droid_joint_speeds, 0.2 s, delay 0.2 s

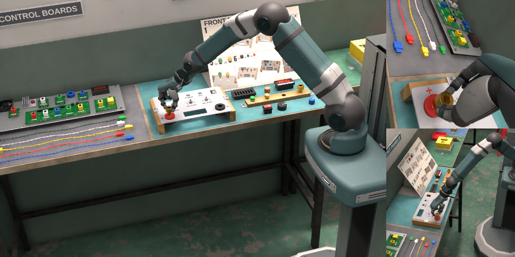R joints 50 39 93 11 1, 489 -480 92, 1 0 -100, 64 -77 0, 9, tips 16 32 124, 16 67 125, 6 45 63. Torso joints 587. Base. Camera 742 1171 1117, -16 -81 -56, -97 24 -6

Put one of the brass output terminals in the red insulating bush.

[0.00, 0.04, 0.01, -0.05, 0.00, 1.00, 0.000, 0.000, 0.000, 0.000, 0.000, 0.000, 0.000, 0.000, 0.000, 0.000, 0.000, 0.000, 0.00]
